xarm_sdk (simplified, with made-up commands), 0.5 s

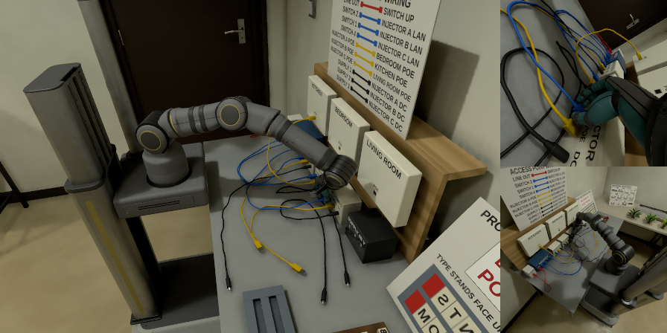R 535 -164 792, 13 1 -99, -4 100 1, 19, tips 12 24 104, 20 56 105, 5 56 105. Base. Camera 229 -864 1455, 9 81 -58, 98 -16 -7
arm.set_servo_cartesian([535.1, -164.3, 792.5, 179.6, 7.7, -177.5])
arm.set_gripper_position(201)
arm.move_thumb(12.4, 24.0, 104.5)
arm.move_index(20.0, 55.7, 105.5)
arm.move_middle(5.0, 55.5, 105.4)
base.move(0.0, 0.0, 0.0)

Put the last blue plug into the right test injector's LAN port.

arm.set_servo_cartesian([527.3, -164.8, 809.8, 179.6, 7.7, -178.5])
arm.set_gripper_position(217)
arm.move_thumb(12.9, 22.2, 105.1)
arm.move_index(19.9, 55.7, 105.5)
arm.move_middle(5.0, 55.3, 105.4)
base.move(0.0, -0.1, 0.0)
